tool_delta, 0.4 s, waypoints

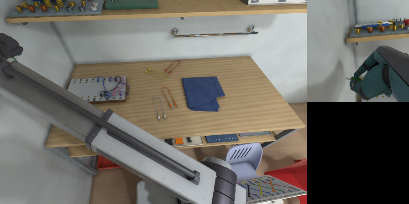R -568 323 476, -66 67 33, 25 -21 94, 0, tips 16 39 122, 16 61 122, 7 33 77, -8 30 70, -17 30 62. Base. Head -5 53. Camera 1606, 0 80 60, 100 0 0

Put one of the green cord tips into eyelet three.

R481495517t500506498i500496499m500500501r500500499l501500500 B500500500
